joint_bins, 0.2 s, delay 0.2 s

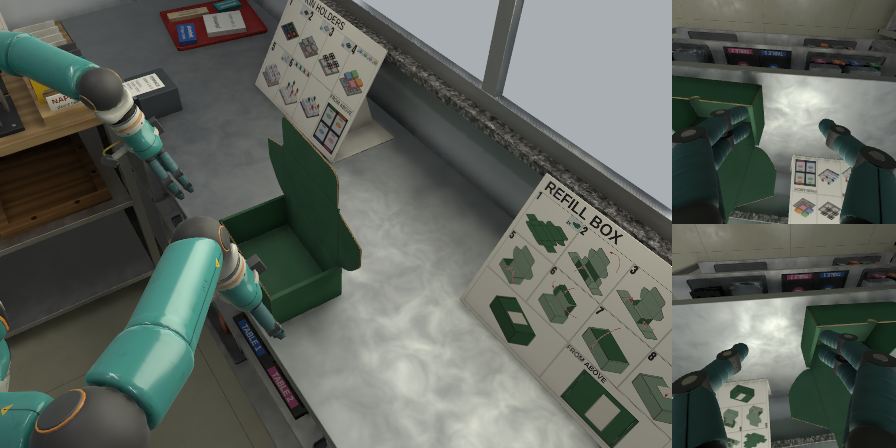R joints 147 79 -115 116 98 -60 -27, 532 -203 177, 33 9 -94, -2 100 9, 79, tips 0 -49 145, 12 47 146, -12 47 146. L joints 117 76 -75 116 88 -79 -22, 533 179 175, 33 -7 -94, 1 100 -7, 78, tips 0 48 146, 12 -47 147, -12 -47 147. Torso joints 388. Base. Camera 333 -738 948, 37 59 -72, 84 -54 0

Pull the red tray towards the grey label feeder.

129 132 127 132 127 126 129 154 128 130 128 128 126 128 128 126 128 127 132 129 130 129 128 126 155 128 126 128 128 128 128 128 130 128 128 128 128 128
